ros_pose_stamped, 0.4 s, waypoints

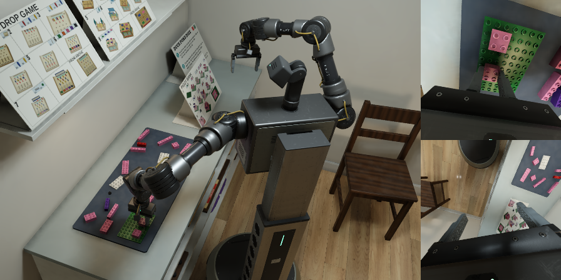R 453 59 1299, 0 0 -100, 0 100 0, 110. L -9 612 836, 0 0 -100, 52 85 0, 31. Base. Camera -1102 649 2266, 73 -21 -66, -22 -97 6
right_pose: {position: {x: 0.4528, y: 0.0591, z: 1.2986}, orientation: {x: 0.000, y: -1.000, z: 0.000, w: 0.000}}
right_gripper: {position: 0.1100}
left_pose: {position: {x: -0.0093, y: 0.6125, z: 0.8361}, orientation: {x: 0.270, y: 0.963, z: 0.002, w: 0.000}}
left_gripper: {position: 0.0306}
base: {forward: 0.0000, left: 0.0000, turn_left: 0.000}

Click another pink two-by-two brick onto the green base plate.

right_pose: {position: {x: 0.4529, y: 0.0605, z: 1.2985}, orientation: {x: 0.000, y: -1.000, z: 0.000, w: 0.000}}
left_pose: {position: {x: -0.0092, y: 0.6126, z: 0.8260}, orientation: {x: 0.271, y: 0.963, z: 0.000, w: 0.001}}
left_gripper: {position: 0.0002}
